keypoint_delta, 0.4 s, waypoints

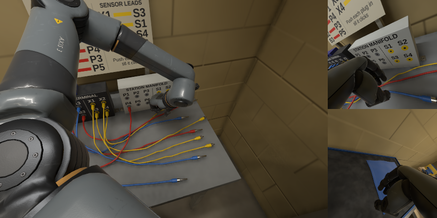R 541 332 -95, -1 100 0, 83 1 -55, 23, tips 17 27 123, 25 66 124, 6 66 125, -13 40 67. L -6 518 453, 3 100 8, 77 2 -64, 22, tips 17 -28 124, 25 -66 124, 6 -66 124, -13 -40 67. Base. Head 35 48. Camera 609, 0 74 67, 100 0 0

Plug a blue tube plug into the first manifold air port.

R500500500504500498497500503t500500500i500500500m500501500r500500500 L568527514493499480529501496t500500500i500500500m500500500r500500500 E500500
